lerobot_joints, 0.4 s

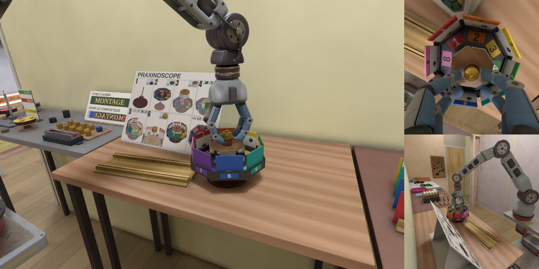R joints 32 33 95 0 51 17, 765 -311 139, 0 -1 -100, 66 -75 0, 34, tips 18 -25 147, 18 25 147, -18 24 146, -18 -25 147. Torso joints 441. Base. Camera 228 -565 380, 79 49 -37, 51 -86 -5
{"j1.pos": 32.0, "j2.pos": 33.3, "j3.pos": 95.2, "j4.pos": -0.3, "j5.pos": 51.3, "j6.pos": 16.8, "grip.pos": 27, "thumb_x.pos": 17.9, "thumb_y.pos": -25.4, "thumb_z.pos": 146.5, "index_x.pos": 18.4, "index_y.pos": 24.8, "index_z.pos": 146.8, "middle_x.pos": -18.4, "middle_y.pos": 24.4, "middle_z.pos": 146.4, "ring_x.pos": -18.4, "ring_y.pos": -24.7, "ring_z.pos": 146.6, "t1.pos": 440.8, "forward.pos": 0.0, "left.pos": 0.0, "turn_left.pos": 0.0}

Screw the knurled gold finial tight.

{"j1.pos": 31.6, "j2.pos": 35.1, "j3.pos": 91.9, "j4.pos": -0.3, "j5.pos": 52.5, "j6.pos": -38.3, "grip.pos": 27, "thumb_x.pos": 17.9, "thumb_y.pos": -25.9, "thumb_z.pos": 147.0, "index_x.pos": 18.4, "index_y.pos": 25.2, "index_z.pos": 146.8, "middle_x.pos": -18.4, "middle_y.pos": 23.8, "middle_z.pos": 146.5, "ring_x.pos": -18.4, "ring_y.pos": -24.8, "ring_z.pos": 146.6, "t1.pos": 440.8, "forward.pos": 0.0, "left.pos": 0.1, "turn_left.pos": 0.0}
